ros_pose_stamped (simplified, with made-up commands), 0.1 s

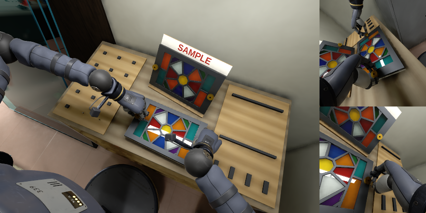R 471 -230 45, 1 0 -100, 100 -5 1, 0, tips 8 40 122, 24 58 126, 7 50 122, -10 43 56, -22 42 51. L 435 44 45, 0 0 -100, -27 96 0, 20, tips 15 -28 125, 24 -63 126, 6 -63 126, -10 -40 66, -22 -39 60. Base. Camera 270 -194 708, 34 25 -91, 54 -84 -3
right_pose: {position: {x: 0.4712, y: -0.2303, z: 0.0449}, orientation: {x: 0.726, y: 0.688, z: 0.002, w: 0.005}}
right_gripper: {position: 0.0000}
right_thumb: {thumb_x: 0.0084, thumb_y: 0.0403, thumb_z: 0.1223}
right_index: {index_x: 0.0236, index_y: 0.0577, index_z: 0.1261}
right_middle: {middle_x: 0.0066, middle_y: 0.0500, middle_z: 0.1215}
right_ring: {ring_x: -0.0105, ring_y: 0.0427, ring_z: 0.0560}
right_little: {little_x: -0.0218, little_y: 0.0418, little_z: 0.0507}
left_pose: {position: {x: 0.4346, y: 0.0444, z: 0.0447}, orientation: {x: -0.134, y: 0.991, z: 0.002, w: 0.001}}
left_gripper: {position: 0.0197}
left_thumb: {thumb_x: 0.0151, thumb_y: -0.0284, thumb_z: 0.1246}
left_index: {index_x: 0.0241, index_y: -0.0633, index_z: 0.1258}
left_middle: {middle_x: 0.0062, middle_y: -0.0629, middle_z: 0.1257}
left_ring: {ring_x: -0.0096, ring_y: -0.0399, ring_z: 0.0662}
left_little: {little_x: -0.0217, little_y: -0.0388, little_z: 0.0596}
base: {forward: 0.0000, left: 0.0000, turn_left: 0.000}

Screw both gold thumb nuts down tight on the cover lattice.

right_pose: {position: {x: 0.4674, y: -0.2197, z: 0.0447}, orientation: {x: 0.719, y: 0.695, z: 0.002, w: -0.001}}
right_thumb: {thumb_x: 0.0183, thumb_y: 0.0667, thumb_z: 0.1103}
right_index: {index_x: 0.0203, index_y: 0.0399, index_z: 0.1189}
right_middle: {middle_x: 0.0056, middle_y: 0.0425, middle_z: 0.1185}
right_ring: {ring_x: -0.0107, ring_y: 0.0429, ring_z: 0.0557}
right_little: {little_x: -0.0211, little_y: 0.0410, little_z: 0.0515}
left_pose: {position: {x: 0.4341, y: 0.0468, z: 0.0446}, orientation: {x: 0.009, y: 1.000, z: 0.002, w: 0.001}}
left_gripper: {position: 0.0036}
left_thumb: {thumb_x: 0.0156, thumb_y: -0.0380, thumb_z: 0.1221}
left_index: {index_x: 0.0239, index_y: -0.0612, index_z: 0.1250}
left_middle: {middle_x: 0.0062, middle_y: -0.0605, middle_z: 0.1237}
left_ring: {ring_x: -0.0096, ring_y: -0.0400, ring_z: 0.0658}
left_little: {little_x: -0.0215, little_y: -0.0387, little_z: 0.0596}
base: {forward: -0.0001, left: 0.0000, turn_left: -0.001}
